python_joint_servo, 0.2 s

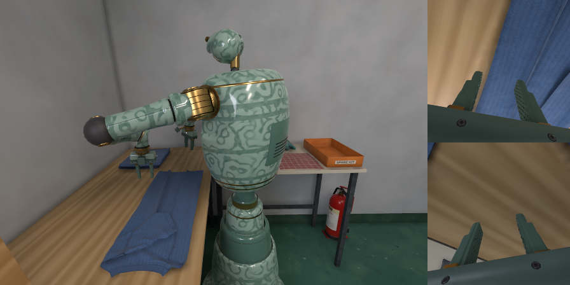R joints 92 26 -113 87 -119 73 -39, 519 -141 915, 13 1 -99, 99 -11 13, 51. L joints 77 58 -98 115 -136 87 -9, 396 272 912, 3 1 -100, -70 -72 -3, 49. Torso joints 390. Base. Camera -443 738 1357, 61 -73 -31, -77 -63 -4
right.servo_j([1.598, 0.462, -1.975, 1.514, -2.077, 1.266, -0.688])
right.gripper.move(0.051)
left.servo_j([1.345, 1.019, -1.703, 2.007, -2.377, 1.527, -0.160])
left.gripper.move(0.049)
torso.move(0.390)
base.move(0.000, 0.000, 0.000)

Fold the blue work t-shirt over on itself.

right.servo_j([1.590, 0.456, -1.967, 1.551, -2.087, 1.300, -0.569])
left.servo_j([1.325, 0.946, -1.668, 1.959, -2.398, 1.560, 0.013])
